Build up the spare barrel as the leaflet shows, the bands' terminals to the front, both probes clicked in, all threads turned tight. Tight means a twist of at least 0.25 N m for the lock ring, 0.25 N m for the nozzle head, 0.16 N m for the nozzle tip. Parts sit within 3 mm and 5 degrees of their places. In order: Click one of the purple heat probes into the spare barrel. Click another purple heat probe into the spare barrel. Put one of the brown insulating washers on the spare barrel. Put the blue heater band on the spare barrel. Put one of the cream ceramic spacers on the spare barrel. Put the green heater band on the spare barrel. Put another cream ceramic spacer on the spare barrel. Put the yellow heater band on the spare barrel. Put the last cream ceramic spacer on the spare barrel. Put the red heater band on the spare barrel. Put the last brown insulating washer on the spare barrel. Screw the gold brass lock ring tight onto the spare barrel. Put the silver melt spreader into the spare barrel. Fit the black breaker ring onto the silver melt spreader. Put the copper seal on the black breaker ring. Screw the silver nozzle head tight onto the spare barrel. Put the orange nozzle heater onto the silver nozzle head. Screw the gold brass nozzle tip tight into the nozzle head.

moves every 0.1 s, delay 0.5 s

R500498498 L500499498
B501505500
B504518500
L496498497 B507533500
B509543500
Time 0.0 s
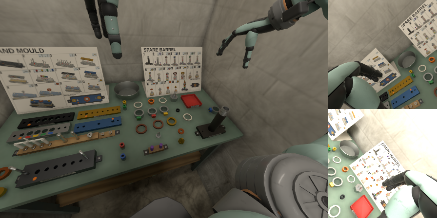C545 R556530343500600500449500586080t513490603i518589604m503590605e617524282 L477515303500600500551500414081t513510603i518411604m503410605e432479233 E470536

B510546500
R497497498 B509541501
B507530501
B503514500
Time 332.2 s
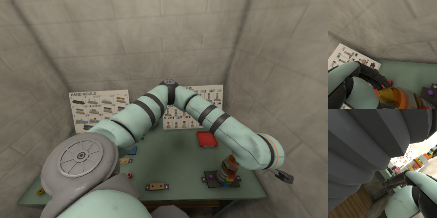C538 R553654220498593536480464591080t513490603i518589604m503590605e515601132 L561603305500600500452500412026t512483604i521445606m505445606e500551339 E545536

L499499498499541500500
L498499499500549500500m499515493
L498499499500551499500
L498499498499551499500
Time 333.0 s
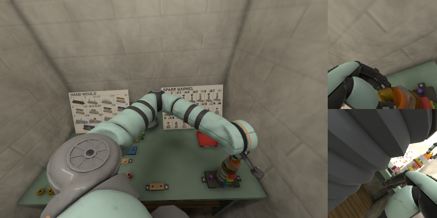C538 R553654220498593536480464591080t513490603i518589604m503590605e515601132 L561603304499600499411499455022t512480604i522446605m505445605e487562343 E545536

L499499500499551499500
L499498500499550499500
L499498500499550500500
L500499500500551500500
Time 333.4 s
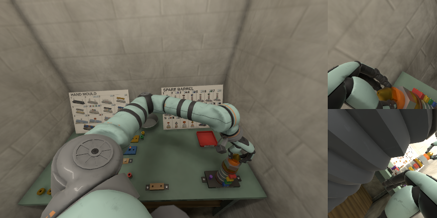C538 R553655220498593536480464591080t513490603i518589604m503590605e516601132 L561603304499600500405499531020t513479604i522448605m504445605e476567346 E545536

L500498499500548500500
L499498499500530500500t495472489
L499498500500511500500t492472489
Lt489473488
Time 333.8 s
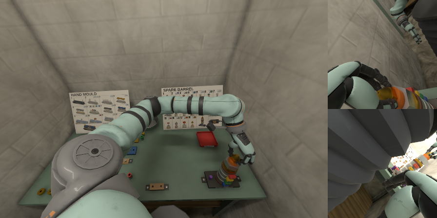C538 R553655220498593536480464591080t513490603i518589604m503590605e516601132 L561604304500600500453500588018t516478604i522448605m504446605e482570344 E545536

hold
Lt495479492i497513495m501510495
Lt496493499i499504499m501504499
Lt500501500i500499500m500499500
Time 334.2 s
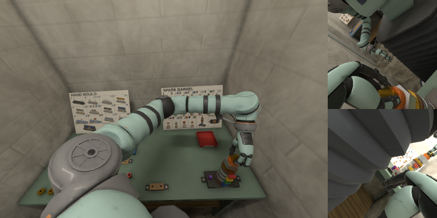C538 R553655220498593536480464591080t513490603i518589604m503590605e515601132 L561604304500600499506501600017t522477604i521447605m503448604e494568340 E545536

Lt500501500i500499500
Lt500501500i500499500m500498500
Lt499502500i500498500m500498500
Lt497506500i500494500m500494500
Lt493509500i499490499m501490500
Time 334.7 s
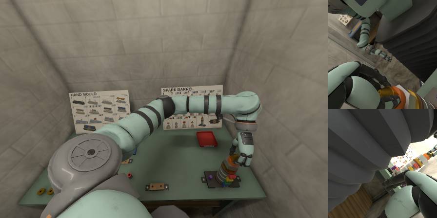C538 R553655220498593536480464591080t513490603i518589604m503590605e515601132 L561603304500600499507501600018t523477604i521446605m503447605e495567339 E545536

Lt493506501i499493500m502491500
Lt494503500m502495500
Lt496500500m501499500
Lt497499500i499500500
hold
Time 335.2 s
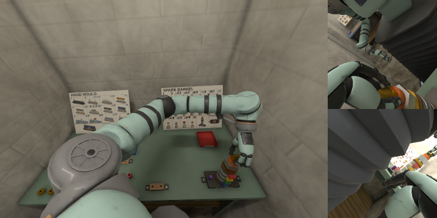C538 R553655220498593536480464591080t513490603i518589604m503590605e515601132 L561603304500600500507500600025t522480604i522443605m503444605e495567339 E545536

hold
L499485499
L496471498
L482467494
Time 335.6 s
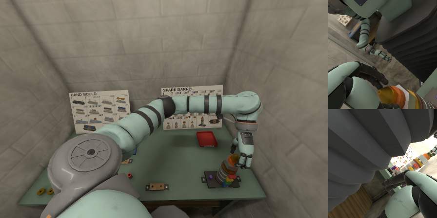C538 R553655220498593536480464591080t513490603i518589604m503590605e515601132 L561603304500600500507500600038t514486604i521436605m505435605e495567339 E545536

L466469490
L455474487
L452480486500500501500e466494513
L458486488
L468491491
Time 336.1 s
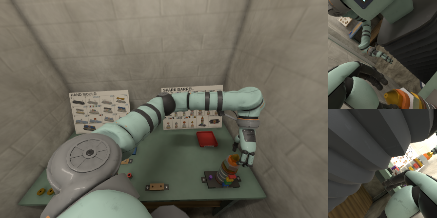C538 R553655220498593536480464591080t513490603i518589604m503590605e515601132 L560597304500600500507500600037t513485604i520436605m505436605e495563340 E545536

L483494495
L495498498
hold
hold
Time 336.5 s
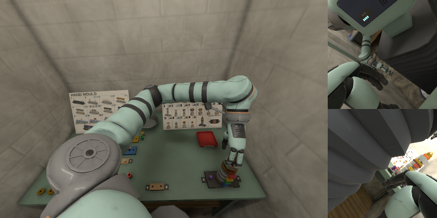C538 R553655220498593536480464591080t513490603i518589604m503590605e516601132 L543586298501600501507499600037t513485604i520436605m505436605e482558346 E545536

hold
hold
hold
hold
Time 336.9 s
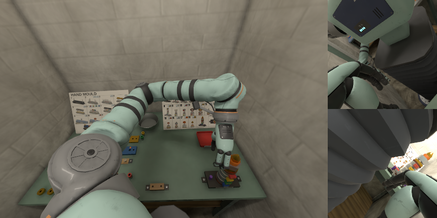C538 R553655220498593536480464591080t513490603i518589604m503590605e516601132 L535584296500600500507500600037t513485604i520436605m505436605e476557348 E545536

hold
hold
hold
hold
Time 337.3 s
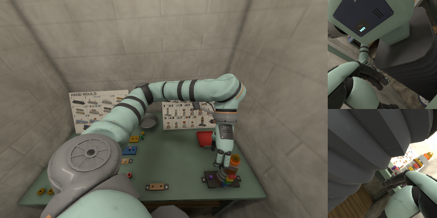C538 R553655220498593536480464591080t513490603i518589604m503590605e515601132 L535584296499600500507500600037t513485604i520436605m505436605e476557348 E545536

hold
hold
hold
hold
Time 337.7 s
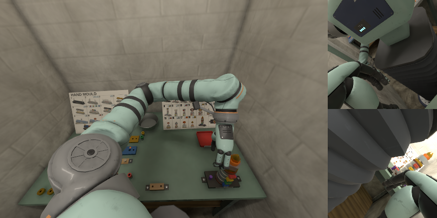C538 R553655220498593536480464591080t513490603i518589604m503590605e515601132 L535584296499600500507500600037t513485604i520436605m505436605e476557348 E545536

done
